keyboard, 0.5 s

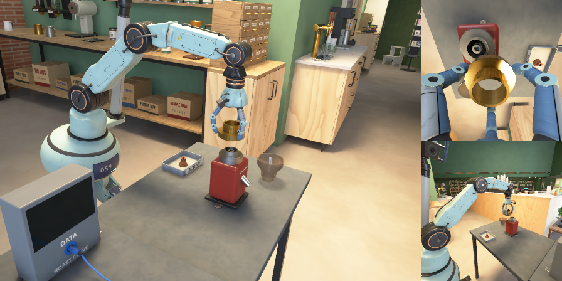R 90 396 993, 0 100 0, -49 0 87, 85, tips 0 -53 147, 42 23 146, -43 24 146. Base. Camera 626, 2 40 91, 100 -5 0

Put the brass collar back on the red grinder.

> a1 f16 s51 q14 x15 index -1 1 0
